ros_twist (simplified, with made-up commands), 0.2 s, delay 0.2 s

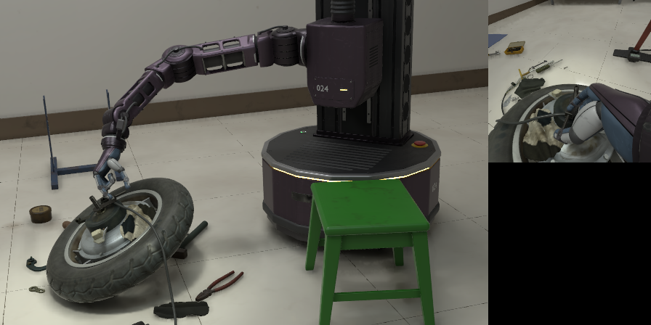R 573 -404 245, 15 66 -73, 74 -57 -36, 25, tips 14 12 105, 12 63 106, 6 37 55, -8 35 49, -18 33 45. Camera 1852 736 877, -81 -48 -32, -50 87 -4

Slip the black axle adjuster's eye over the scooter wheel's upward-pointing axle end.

twist: {linear: {x: 0.002, y: -0.002, z: 0.021}, angular: {x: 0.00, y: 0.00, z: 0.00}}
gripper: {position: 0.034}
thumb: {thumb_x: -0.001, thumb_y: 0.005, thumb_z: 0.000}
index: {index_x: 0.000, index_y: 0.000, index_z: 0.000}
middle: {middle_x: 0.000, middle_y: -0.001, middle_z: 0.007}
ring: {ring_x: 0.000, ring_y: 0.001, ring_z: 0.005}
little: {little_x: 0.000, little_y: 0.000, little_z: 0.000}
